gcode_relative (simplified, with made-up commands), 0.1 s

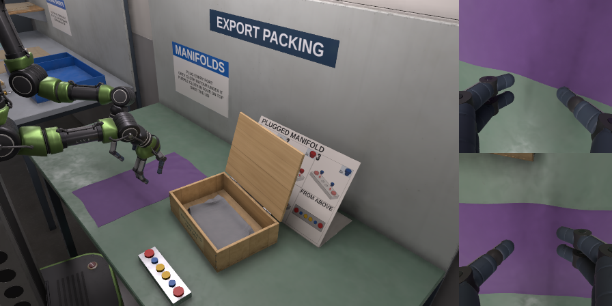R 438 -173 104, 0 0 -100, -94 -35 0, 50, tips 0 -34 145, 12 33 147, -12 33 146. L 397 12 104, 21 5 -98, -92 -34 -21, 50, tips 0 34 146, 12 -33 147, -12 -33 146. Base. Camera 208 -1238 871, 38 75 -54, 89 -45 1

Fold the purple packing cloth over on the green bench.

T1 G91 G1 X-0.5 Y-0.8 Z-11.5 A0.0 B0.0 C0.0 S50.1
T2 G91 G1 X0.3 Y-0.4 Z-11.5 A-0.2 B2.9 C-1.5 S50.0
